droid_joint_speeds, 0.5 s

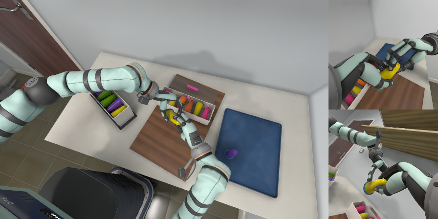R joints 20 24 22 115 109 -77 -6, 493 -230 262, 41 69 -60, 53 35 77, 17, tips 12 24 105, 18 53 106, 3 54 105. L joints 95 14 -64 61 112 -61 54, 509 -209 253, -45 -42 -79, -78 61 12, 36, tips 12 -15 105, 18 -63 105, 4 -64 105. Torso joints 237. Base. Camera 317 -292 760, 36 22 -91, 43 -90 -5

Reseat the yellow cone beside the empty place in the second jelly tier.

[0.00, 0.00, 0.00, 0.00, 0.00, 0.00, 0.00, 0.97, 0.000, 0.000, 0.000, 0.000, 0.000, 0.000, 0.000, 0.000, 0.000, 0.06, 0.04, 0.08, -0.08, 0.13, -0.14, -0.06, 0.53, 0.000, 0.000, 0.000, 0.000, 0.000, 0.000, 0.000, 0.000, 0.000, 0.000, 0.000, 0.000, 0.000]
